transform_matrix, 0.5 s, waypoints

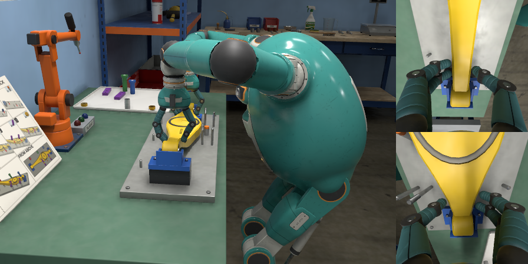R 368 -145 872, -1 0 -100, 100 2 -1, 58, tips 0 -38 145, 12 40 147, -12 33 147. L 360 269 922, -1 0 -100, -100 -1 1, 38, tips 0 27 145, 12 -28 147, -12 -27 147. Base. Camera 214 1334 1330, 7 -94 -34, -100 -8 3
right matrix: -0.016 1.000 -0.007 0.368 1.000 0.016 -0.004 -0.145 -0.004 -0.007 -1.000 0.872; gripper: 0.058; thumb: 0.000 -0.038 0.145; index: 0.012 0.040 0.147; middle: -0.012 0.033 0.147
left matrix: 0.009 -1.000 -0.010 0.360 -1.000 -0.009 0.004 0.269 -0.004 0.010 -1.000 0.922; gripper: 0.038; thumb: 0.000 0.027 0.145; index: 0.012 -0.028 0.147; middle: -0.012 -0.027 0.147
base: 0.000 0.000 0.000

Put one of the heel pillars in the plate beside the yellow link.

right matrix: -0.015 1.000 -0.007 0.389 1.000 0.015 -0.005 -0.217 -0.004 -0.007 -1.000 0.925; gripper: 0.072; thumb: 0.000 -0.045 0.145; index: 0.012 0.045 0.146; middle: -0.012 0.044 0.147
left matrix: 0.309 -0.951 -0.006 0.333 -0.951 -0.309 0.000 0.353 -0.002 0.006 -1.000 0.996; gripper: 0.061; thumb: 0.000 0.040 0.145; index: 0.012 -0.039 0.147; middle: -0.012 -0.038 0.147
